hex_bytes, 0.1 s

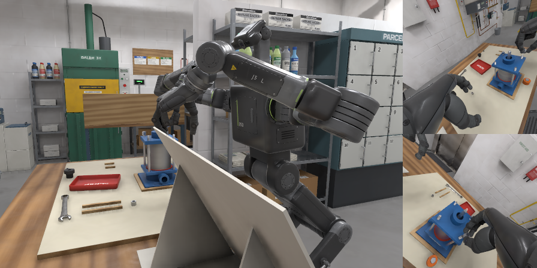R -123 128 1042, -7 100 -4, -86 -8 -50, 4, tips 15 36 124, 24 55 126, 6 54 125, -10 42 56, -22 41 51. L -60 110 747, 6 94 34, 99 0 -16, 62, tips 15 -8 124, 23 -86 126, 7 -85 125, -10 -40 66, -22 -39 59. Base. Camera 343, 0 16 99, 100 -1 0

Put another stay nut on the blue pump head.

7FF8028187DE7F385DFFF8008008008008008008008008008008008008008008008008008008008008005A6800800800800800800800800800800800800800800800800800800
